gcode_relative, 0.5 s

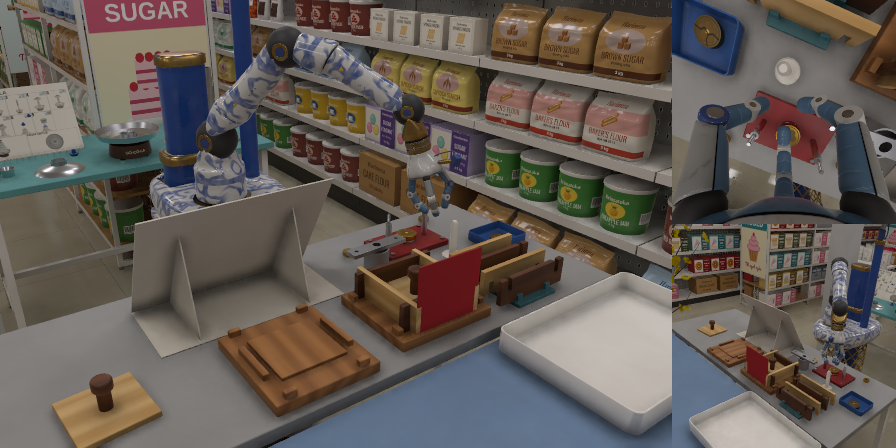R 540 357 123, 24 18 -95, -13 -97 -22, 37, tips 0 -27 146, 22 13 146, -23 13 146. Base. Camera 1561 -616 700, -76 51 -41, 56 83 -1

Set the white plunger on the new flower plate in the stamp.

G91 G1 X37.1 Y16.5 Z-0.9 A0.7 B-10.3 C10.5 S30.9
M100 (thumb) 0.0 1.7 -1.0
M100 (index) -3.1 -1.4 -1.4
M100 (middle) 2.3 -0.8 -1.4
